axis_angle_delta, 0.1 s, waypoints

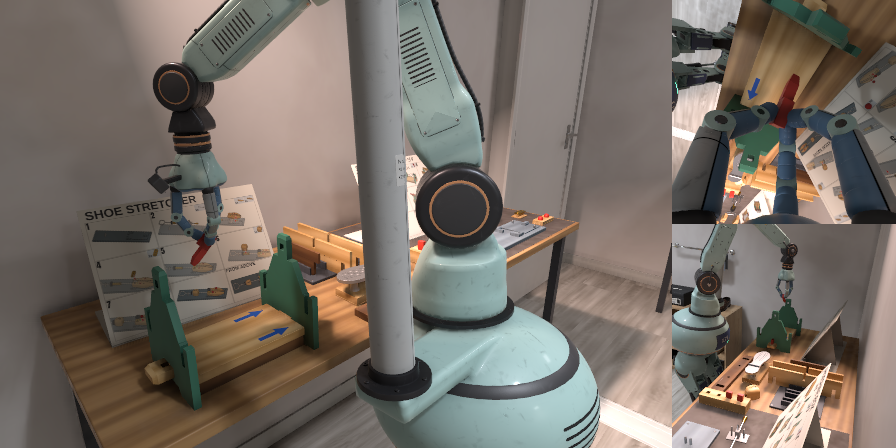R 326 246 265, 0 -3 -100, 100 -5 0, 6, tips 0 -15 146, 6 7 143, -5 7 143. Base. Camera -367 546 510, 72 -63 -30, -66 -75 -1

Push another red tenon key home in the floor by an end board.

position: 0.0 3.5 2.5; rotation: -0.98 0.11 0.17 6.5; gripper: 1.5; thumb: 0.0 2.5 -1.6; index: -2.0 -1.6 -1.8; middle: 2.1 -1.7 -1.8
base: 0.0 0.0 0.0
